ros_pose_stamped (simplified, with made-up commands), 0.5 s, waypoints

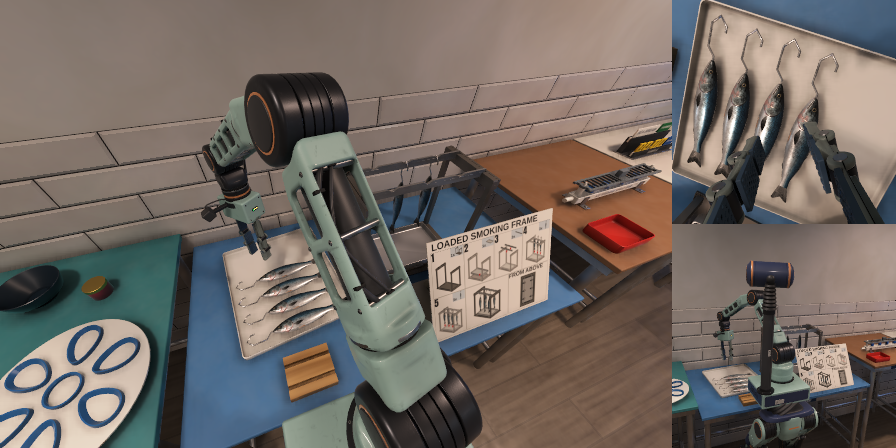R 525 159 180, -15 -5 -99, 76 63 -15, 43. Base. Head -19 44. Camera -2 108 743, 68 -24 -69, -33 -94 0
pose: {position: {x: 0.5253, y: 0.1587, z: 0.1799}, orientation: {x: -0.427, y: -0.900, z: 0.057, w: 0.058}}
gripper: {position: 0.0433}
base: {forward: 0.0000, left: 0.0000, turn_left: 0.000}
head: {pan: -0.336, tilt: 0.765}

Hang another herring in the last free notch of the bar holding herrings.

pose: {position: {x: 0.5274, y: 0.2430, z: 0.0909}, orientation: {x: -0.649, y: -0.759, z: -0.047, w: -0.022}}
base: {forward: -0.0001, left: 0.0000, turn_left: 0.000}
